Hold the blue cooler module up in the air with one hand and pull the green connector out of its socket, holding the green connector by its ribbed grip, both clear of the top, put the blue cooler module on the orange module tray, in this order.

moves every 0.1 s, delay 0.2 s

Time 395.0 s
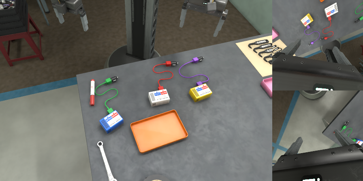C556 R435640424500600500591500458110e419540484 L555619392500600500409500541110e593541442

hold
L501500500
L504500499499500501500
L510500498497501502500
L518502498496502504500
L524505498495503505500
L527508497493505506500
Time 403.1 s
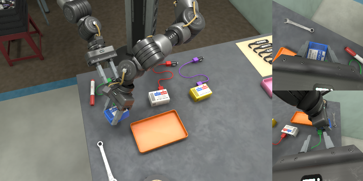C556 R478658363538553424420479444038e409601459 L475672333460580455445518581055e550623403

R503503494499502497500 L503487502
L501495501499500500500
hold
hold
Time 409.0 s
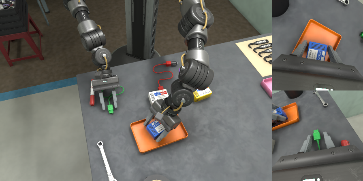C556 R472689352515560422402500481040e432627458 L515687324459587472443500582071e555619402

R497467518500500500526e469472499 L511466508500500500520
R496465520e471470500 L511463508
R496467521500500500526 L511464508500500500539
R496472517 L510469507
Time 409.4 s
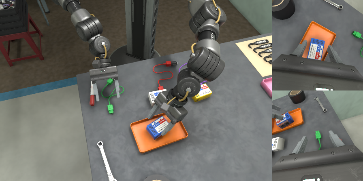C556 R471677358515560421402500481080e421618457 L519674326459587471443500582071e565617403

R497479513 L507477506e511486501
R499488507 L503487503e507488500
L501496501
hold
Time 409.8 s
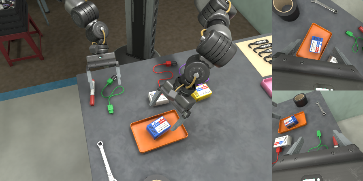C556 R470666364515560421402500481100e412609458 L523662329459587471443501582110e572611404

hold
hold
hold
hold
hold
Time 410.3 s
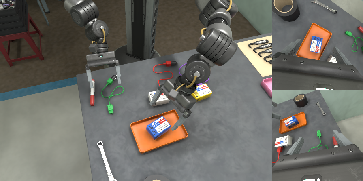C556 R470666364515560422402500481100e412608458 L523662329459587471443500582110e573610404

hold
hold
hold
hold
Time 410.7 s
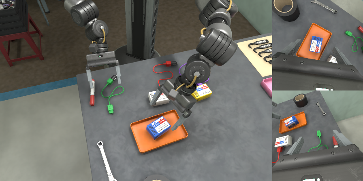C556 R470666364515560422402500481100e412608458 L523662329459587471443500582110e572610404

hold
hold
hold
hold
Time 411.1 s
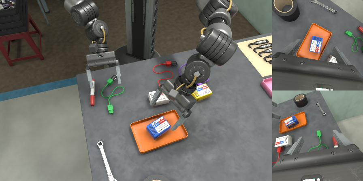C556 R470666364515560422402500481100e412608458 L523662329459587471443500582110e572610404

done
